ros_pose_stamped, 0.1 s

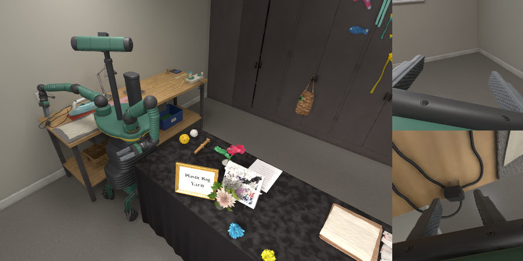R 365 -685 129, 23 22 -95, 1 97 23, 55. L 296 368 193, 95 -30 -11, -32 -89 -31, 110. Base. Camera 909 1544 1266, -64 -52 -57, -64 77 1
right_pose: {position: {x: 0.3647, y: -0.6850, z: 0.1294}, orientation: {x: 0.018, y: 0.987, z: 0.114, w: 0.115}}
right_gripper: {position: 0.0549}
left_pose: {position: {x: 0.2962, y: 0.3677, z: 0.1932}, orientation: {x: -0.709, y: 0.229, z: -0.667, w: 0.003}}
left_gripper: {position: 0.1100}
base: {forward: 0.0000, left: 0.0000, turn_left: 0.000}

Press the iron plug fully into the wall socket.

right_pose: {position: {x: 0.3783, y: -0.6863, z: 0.1096}, orientation: {x: 0.018, y: 0.990, z: 0.115, w: 0.081}}
left_pose: {position: {x: 0.2971, y: 0.3676, z: 0.1930}, orientation: {x: -0.709, y: 0.229, z: -0.667, w: 0.002}}
base: {forward: 0.0001, left: 0.0000, turn_left: 0.000}
